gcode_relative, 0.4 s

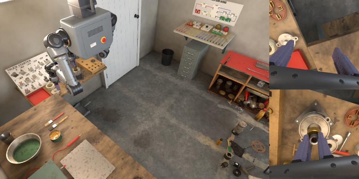R 436 -33 165, -2 0 -100, -43 90 0, 21. L 250 265 198, 0 0 -100, -87 50 0, 94. Base. Camera -979 651 1266, 44 -54 -72, -76 -64 1

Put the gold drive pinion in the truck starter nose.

T1 G91 G1 X-0.2 Y0.1 Z-24.4 A0.0 B0.0 C0.0 S0.2
